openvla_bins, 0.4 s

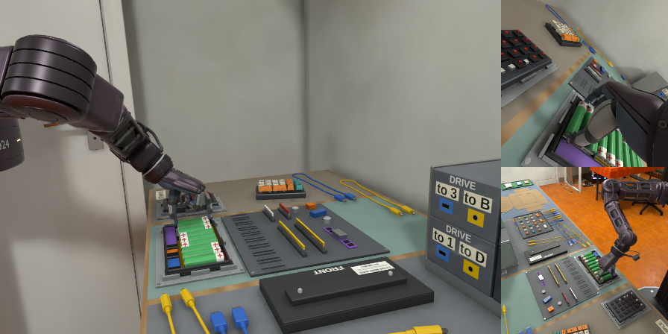R -122 107 764, 10 97 23, 96 -15 22, 41, tips 12 3 105, 13 75 105, 5 38 53, -8 36 47, -18 35 42. Base. Camera 290, -5 -97 -22

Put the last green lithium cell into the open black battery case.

128 129 129 127 127 132 83 128 128 128 128 128 128 128 128 128 128 128 128 128 128 128 128 128 128
